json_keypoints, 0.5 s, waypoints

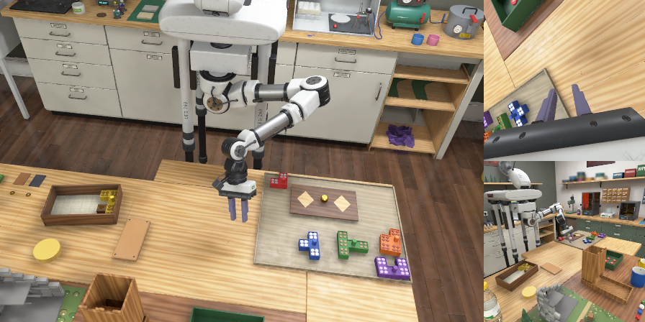R 674 134 102, 45 14 -88, -28 -91 -29, 30. Base. Camera 1516 209 1137, -73 -6 -68, -12 99 3
{"arm": {"points": [620.3, 117.6, 207.5, 681.0, 157.3, 108.8, 667.0, 111.7, 94.4]}, "base": [0.0, 0.0, 0.000]}

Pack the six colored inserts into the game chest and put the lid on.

{"arm": {"points": [658.8, 298.9, 205.2, 701.5, 356.9, 106.2, 712.5, 310.5, 95.8]}}
